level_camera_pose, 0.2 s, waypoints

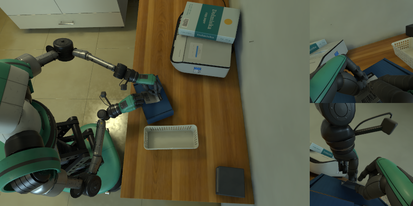R -130 977 454, 76 50 41, 54 -84 3, 3, tips 15 33 125, 16 58 125, 6 44 66, -10 42 58, -22 41 52. L -69 998 478, 36 87 -34, -93 33 -14, 0, tips 14 -41 123, 24 -48 125, 6 -49 124, -10 -41 60, -22 -41 54. Base. Camera 1078, -7 92 39, 100 8 0
R467744363576550541554416503003t500500500i500500500m500500500r500500500l500500500 L483749370536587466407533486000t500500500i500500500m500500500r500500500l500500500 B500500500

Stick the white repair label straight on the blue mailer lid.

R467744363576550541554416503017t500489499i499507500m500500504r500499505l501498505 L483752369535587466406532486000t500499499i501497501m501501501l501500500
